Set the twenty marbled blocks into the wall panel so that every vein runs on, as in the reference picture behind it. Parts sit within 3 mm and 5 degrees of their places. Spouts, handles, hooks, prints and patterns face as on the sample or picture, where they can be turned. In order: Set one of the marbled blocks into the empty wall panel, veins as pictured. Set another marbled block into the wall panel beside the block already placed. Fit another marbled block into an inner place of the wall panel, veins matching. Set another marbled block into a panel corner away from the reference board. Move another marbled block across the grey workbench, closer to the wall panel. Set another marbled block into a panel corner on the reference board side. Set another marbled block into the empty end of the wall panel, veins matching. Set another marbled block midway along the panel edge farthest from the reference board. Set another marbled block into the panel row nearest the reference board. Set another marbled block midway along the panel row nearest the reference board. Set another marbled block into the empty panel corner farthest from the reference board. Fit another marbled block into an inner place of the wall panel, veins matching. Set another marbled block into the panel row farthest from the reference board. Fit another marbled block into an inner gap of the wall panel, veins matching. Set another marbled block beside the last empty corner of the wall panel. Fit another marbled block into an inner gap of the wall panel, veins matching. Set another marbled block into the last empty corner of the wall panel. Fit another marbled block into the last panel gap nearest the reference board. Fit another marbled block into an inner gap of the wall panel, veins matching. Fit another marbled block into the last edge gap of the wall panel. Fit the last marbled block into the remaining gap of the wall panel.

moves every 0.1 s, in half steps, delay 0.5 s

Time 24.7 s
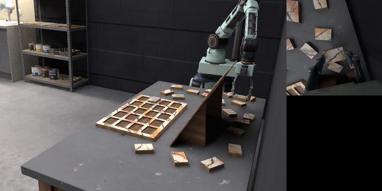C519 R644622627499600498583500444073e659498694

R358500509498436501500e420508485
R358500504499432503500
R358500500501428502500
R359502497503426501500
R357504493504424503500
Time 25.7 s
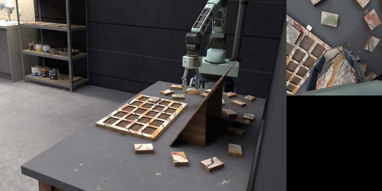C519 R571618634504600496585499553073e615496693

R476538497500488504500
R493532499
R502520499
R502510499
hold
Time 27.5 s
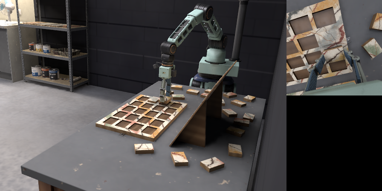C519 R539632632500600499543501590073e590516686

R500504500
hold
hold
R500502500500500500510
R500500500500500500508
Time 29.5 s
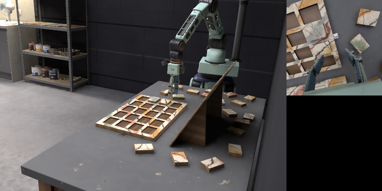C519 R554629641500600498544502590082e599504692

R630500477501502497500e561492495
R629500462
R628500451
R619500438502502499500
R614502425
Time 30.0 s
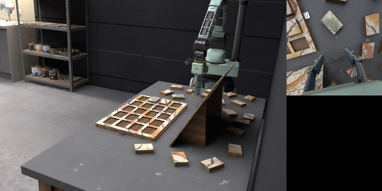C519 R590629648499600499546501589082e618492698

R600502412
R590502399
R574504387
R558510382497502499500
R536512391e523572441
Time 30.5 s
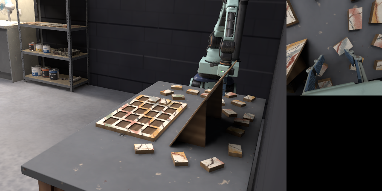C519 R621629639500600500547500588082e635493694

R517512408
R506510434
R498510461
R496506484
hold
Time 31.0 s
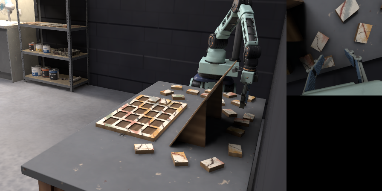C519 R647630610500600501548500588082e646507679

R499500498500500500500
R500500500
hold
hold
hold
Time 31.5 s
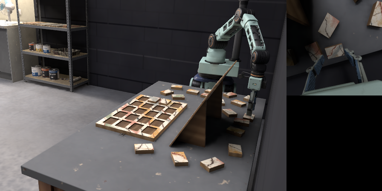C519 R650632594500600500548500588082e647519671

R499510503500500500505
R499518507
R497528508
R498530505
R500526504
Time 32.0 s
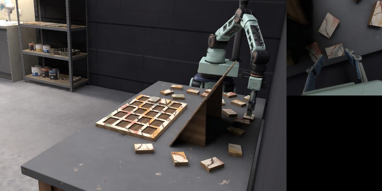C519 R650632594500600500548500588082e647520671

R501516502
hold
R500502500500500500482
hold
hold
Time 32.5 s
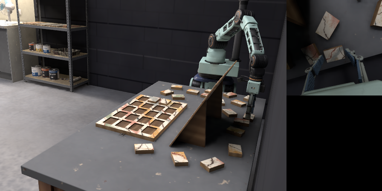C519 R649638596500600500548500588087e647521670

hold
hold
hold
R500500500500500500494
R500494500
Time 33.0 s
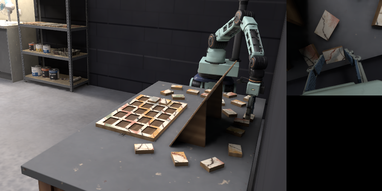C519 R649640596500600500548500588074e647522669

R500488500
R500474500
R500464504500502500500
R501460520500510500500
R502464539500522500500
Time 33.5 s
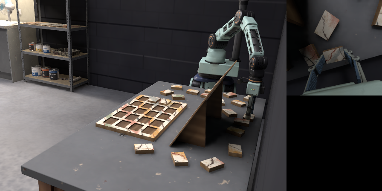C519 R649640596500600500548500588073e647522669

R495470568500540500500
R480478596500556500500
R455486613500570500500
R431494615502578499500
R409498602502580499500e487458545
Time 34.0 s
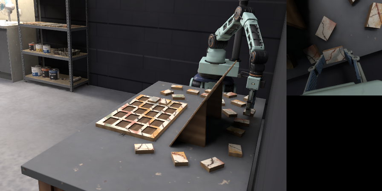C519 R649632599500600500553500585073e647517672

R391500586503580501500
R380500572503580501500
R371500556503580501500
R365500539503580501500
R363500526501580502500
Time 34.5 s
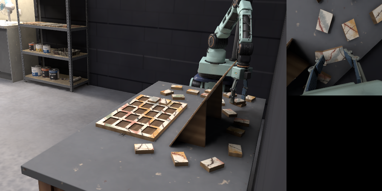C519 R638628626501600498592500540073e647499688

R362500511501578502500
R361500498501578502500e460538458
R362500482499578503500e458550450
R365500471499578503500e452558446
R368500458499580503500e445570443
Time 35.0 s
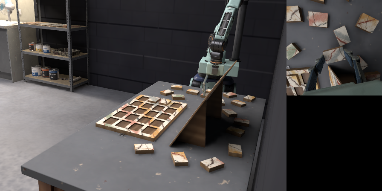C519 R604628641500600500594500465073e638495692

R373502447498578501500e440580446
R377502433498578501500
R382502426497578504500
R399506424497572504500
R416506426496564502500
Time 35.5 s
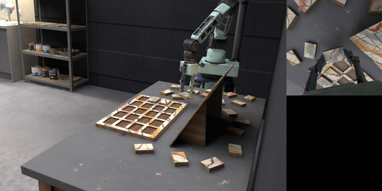C519 R567628637500600501545501411073e626506680

R440510441496548502500
R461512460496530502500
R481508476496516502500
R493506490
R501504497
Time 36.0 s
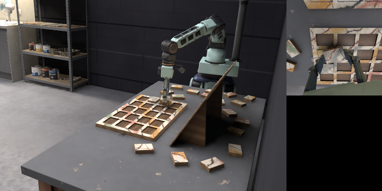C519 R536628619501600501476502403073e606532668

hold
R500500500
hold
hold
hold
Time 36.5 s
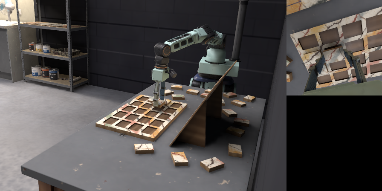C519 R529631611500600500456500410073e593547668

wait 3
R502504499
R502508499499502498500
R504514498
R502514499
R500514500
R500514500
R500514500
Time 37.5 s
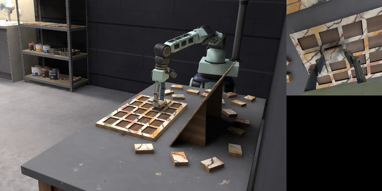C519 R529632611500600500456500410073e594547668

R500512500
R500508500
R500504500
hold
hold
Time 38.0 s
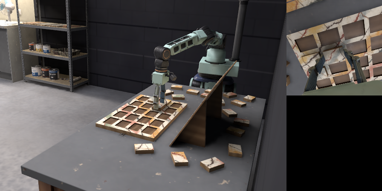C519 R529635611501600500456500410073e593549668

R500502500500500500510
R500500500500500500505
R500496500
R500488500
R500472500
R503456501500498500512
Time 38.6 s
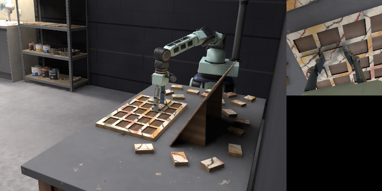C519 R529637611501600499456500410073e593549668

R510452506500494500500
R521456514500486500500
R543466530502470499500e557436497
R568474548503454501500
R595484561501438502500
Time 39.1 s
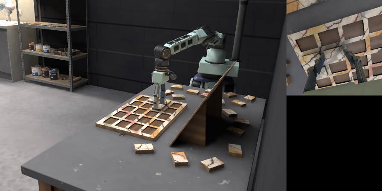C519 R529633611501600499456500410079e593548668

R612492568502430499500
R619496569503424501500
R619498564503424501500
R624500561502424499500
R627500558504424498500e560432559
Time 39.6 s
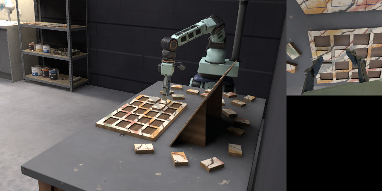C519 R541623619500600499482499402091e606531668

R629500552504424500500
R630500550503424501500
R628500546502426499500
R628498542501426497500
R629500539502426499500
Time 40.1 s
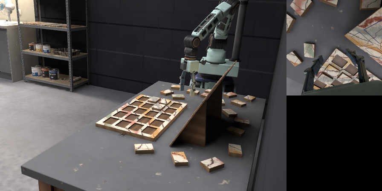C519 R570623635500600499544499410091e627505681

R633500539502426499500
R633500539502426499500
R632500537502426499500
R632500537504426498500
R632504537504426498500
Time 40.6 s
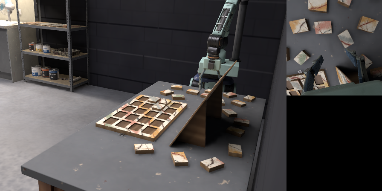C519 R608623650499600499595500468091e639490700

R632512537501430497500e534498518
R628520537501438497500
R615528535502452499500
R594530528501468497500
R563528521501484497500
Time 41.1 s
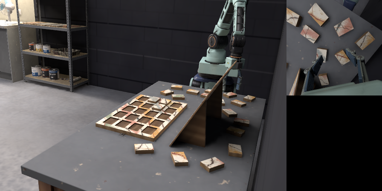C519 R641623660499600499595501530091e646484713

R535524511
R515516503
hold
R500502500
hold
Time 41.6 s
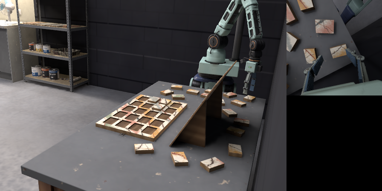C519 R674629670499600500566501575091e657485715

hold
hold
R499508503
R498518505
R497526506
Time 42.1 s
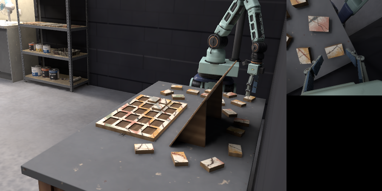C519 R677632671500600500566500575091e661487713

R497530506
R498526505
R501518502
R500508500
R500502500500500500478
hold
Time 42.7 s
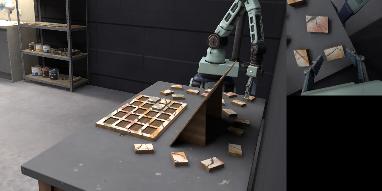C519 R677637672500600500566500575091e662489710

hold
hold
hold
hold
R500498500500500500494
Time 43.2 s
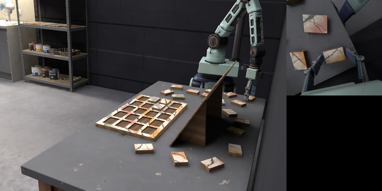C519 R677640673500600500566500575088e663491707

R500492500
R500482500
R499466498
R495450498500502500500
R480446497500508500500
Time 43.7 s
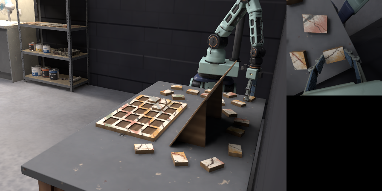C519 R677640673500600500566500575073e663491707

R461450495500518500500
R429462490500534500500
R400472485500550500500
R375484482503560501500
R365494480501564502500
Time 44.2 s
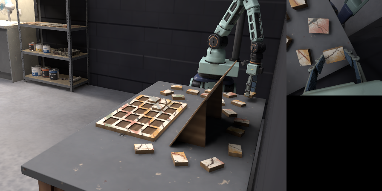C519 R676631672500600500567500574073e660487713

R361500480501568502500e476502483
R362500482499568503500e480506474
R361500480499568503500e478510466
R360500478499568503500
R358502479501568502500
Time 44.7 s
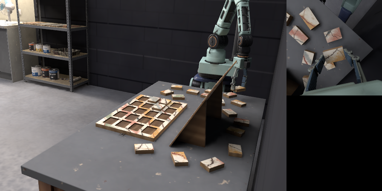C519 R655623669501600500589499546073e648482719

R361502480501566502500
R361500480500566504500
R361500480500568504500
R364500481499566503500
R361500480499568503500e453548436
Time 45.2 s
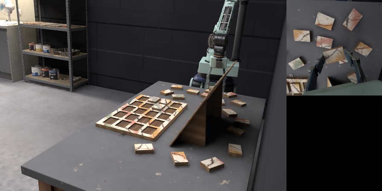C519 R614623663502600500597498478073e641484711

R362500482499568503500e449554436
R364502481499566503500e443560442
R363500479499566503500e435566448
R361500480499566503500e427572455
R363502479498568501500e420576463
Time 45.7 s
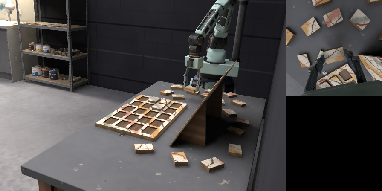C519 R576623657501600500565500424073e630492695

R365506480496566502500e411582472
R373510481497562504500
R387516482499554503500
R418522486499540503500
R448526491497526504500
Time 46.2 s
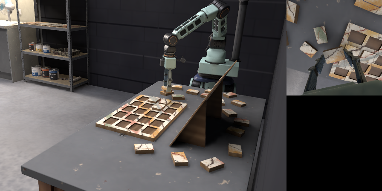C519 R543623652501600501514501401073e613510680

R477522494497512504500
R492518497
R497512499
hold
R502500499
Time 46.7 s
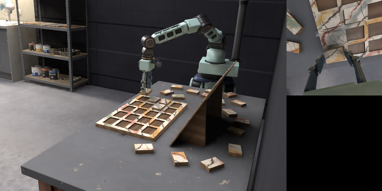C519 R510628647501600501459501409073e589532676

R502500499
hold
hold
hold
R500504500
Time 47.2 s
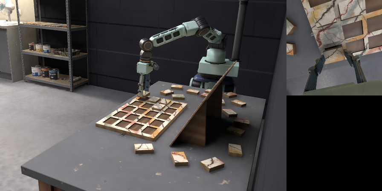C519 R508631647500600500457500410073e586536676

R501510497497502499500
R501516497
R500516500
R500516500
R502514499
R500512500
R500510500
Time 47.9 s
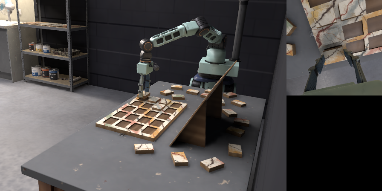C519 R508632646500600500456500410073e586536676

R500508500
R500506500
hold
hold
R500504500498500501510
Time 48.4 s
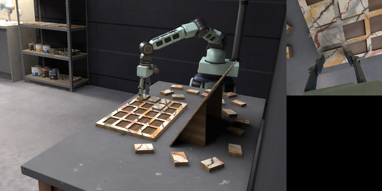C519 R508636646500600499456499410073e586538676

R500504500498500501508
R500500500
R502492499
R500480500
R501472502500498500505
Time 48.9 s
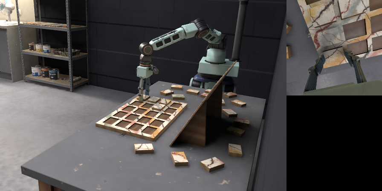C519 R508637646500600499456499410073e585539676

R510470506500496500500
R522470511501494502500
R548476522502486504500e554450492
R577482532503476505500
R607490532504470507500
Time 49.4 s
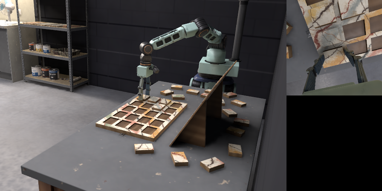C519 R508635646500600499456499410082e586537676

R624494530505466509500
R633498521505462509500
R636498510505462509500e607434523
R638500496503462510500e607444528
R636500488503462510500e601452533
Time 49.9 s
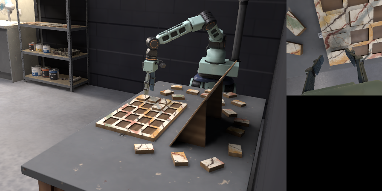C519 R518629651497600499466498406087e597525675

R636500479502462508500e594462537
R635498468500464509500
R630500459500464509500
R629500453499462507500
R624500444497462508500
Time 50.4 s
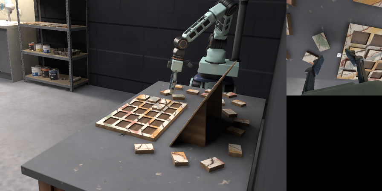C519 R554628655488599498500498400087e626505681

R621500437495464507500
R618500427495462507500
R611500419495462507500
R604500410495464507500
R595500401495464507500e546532489
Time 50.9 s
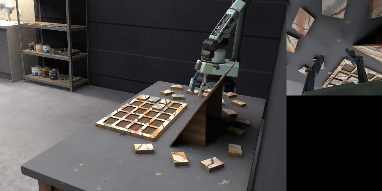C519 R590628647480598492535500406087e651497692

R580502390492462506500e531536477
R566504380491462505500e513538464
R543506370491462505500
R520510370491464505500
R498514384490470503500
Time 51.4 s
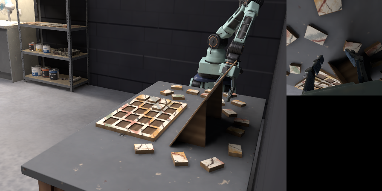C519 R621628627477595480565500424087e668500695

R483514403491476500500
R479514434494486501500
R483510464496494500500
R490506485
hold
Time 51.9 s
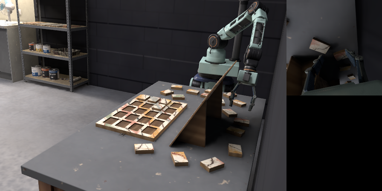C519 R637629595480592467587501451087e671512684

hold
hold
hold
hold
hold
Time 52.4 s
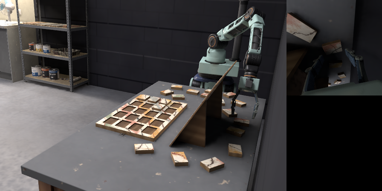C519 R634632579483591461592500461087e664519675

R501502502504502498504
R501504502505506497500
R501510502507512496500
R505516504509514495500
R503524505509512495500
R501526502505508497500
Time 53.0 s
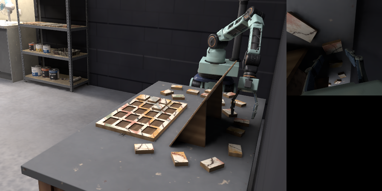C519 R634632579484591461592500461087e663519675

R500526500
R500520500
R500510500
R500502500500500500478
hold
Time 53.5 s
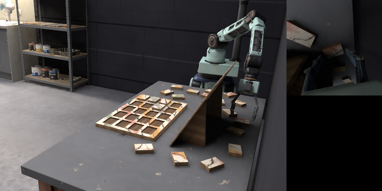C519 R634637580484594469588500452091e664524673

hold
hold
hold
hold
R500500500500500500494
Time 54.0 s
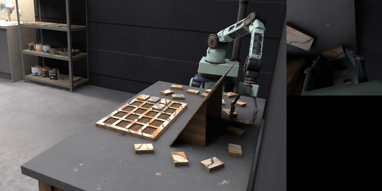C519 R634640580483594470587500451087e664526671

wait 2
R500494500
R500484500
R500466500
R502452504
R508448516
R516454535502498499500
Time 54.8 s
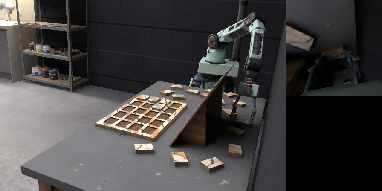C519 R634640580483594470587500451074e664526671

R523464565502492499500e517442550
R523474592502486499500
R505484614503476501500
R484494626503466501500
R456498624502462499500
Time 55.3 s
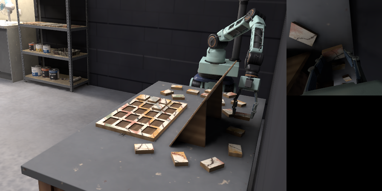C519 R635631581484594470587500451074e665520675

R434500616504460498500
R418500602504460498500e378450543
R409502590502460499500e391466541
R408504579503462501500e401480536
R412504569503464501500e412488530
